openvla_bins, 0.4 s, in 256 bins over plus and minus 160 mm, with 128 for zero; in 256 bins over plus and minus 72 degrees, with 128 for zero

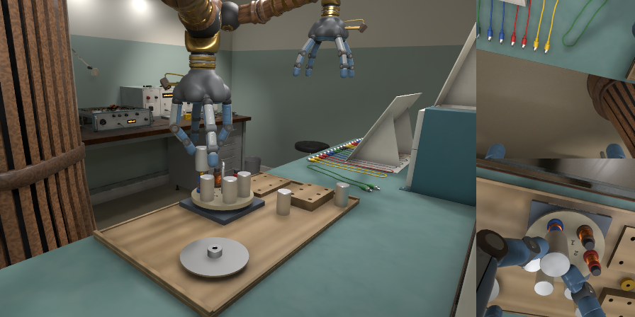R -85 -27 752, -3 96 26, 96 -5 29, 27, tips 0 -24 179, 119 0 176, 0 23 179, -115 0 177. L 303 -302 1107, -3 96 26, 31 26 -91, 195, tips 0 110 179, 110 0 179, 0 -110 179, -110 0 179. Camera 330, 3 -96 -26

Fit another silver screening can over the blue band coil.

127 157 136 128 128 128 16 128 128 128 128 128 128 128 128 128 128 128 128 128 128 128 128 128 128 255 128 128 128 128 128 128 128 128 128 128 128 128
